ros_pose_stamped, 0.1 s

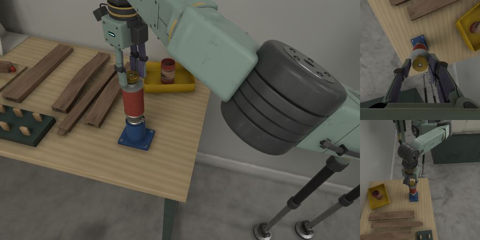R 738 -267 259, 0 0 -100, -64 -77 0, 42. Base. Camera 691 218 625, -12 -66 -74, -99 10 8
pose: {position: {x: 0.7378, y: -0.2674, z: 0.2590}, orientation: {x: -0.941, y: 0.340, z: 0.001, w: 0.000}}
gripper: {position: 0.0419}
base: {forward: 0.0000, left: 0.0000, turn_left: 0.000}

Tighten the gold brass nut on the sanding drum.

pose: {position: {x: 0.7374, y: -0.2675, z: 0.2598}, orientation: {x: -0.995, y: 0.104, z: 0.001, w: 0.000}}
base: {forward: 0.0001, left: 0.0000, turn_left: 0.000}
